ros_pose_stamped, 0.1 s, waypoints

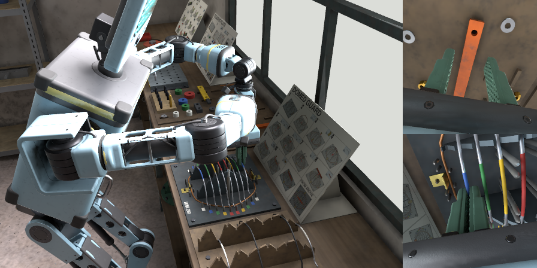R 485 77 87, 0 0 -100, -95 -31 0, 3. L 497 418 72, 0 0 -100, -30 95 0, 40. Base. Camera 464 -1029 868, -8 85 -52, 100 8 -4
right_pose: {position: {x: 0.4850, y: 0.0769, z: 0.0866}, orientation: {x: -0.810, y: 0.587, z: -0.001, w: 0.001}}
right_gripper: {position: 0.0028}
left_pose: {position: {x: 0.4975, y: 0.4184, z: 0.0725}, orientation: {x: 0.152, y: -0.988, z: 0.001, w: 0.002}}
left_gripper: {position: 0.0398}
base: {forward: 0.0000, left: 0.0000, turn_left: 0.000}

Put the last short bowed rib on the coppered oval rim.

right_pose: {position: {x: 0.4850, y: 0.0769, z: 0.0706}, orientation: {x: -0.809, y: 0.587, z: -0.002, w: 0.001}}
right_gripper: {position: 0.0000}
left_pose: {position: {x: 0.4983, y: 0.4194, z: 0.0725}, orientation: {x: 0.152, y: -0.988, z: 0.001, w: 0.002}}
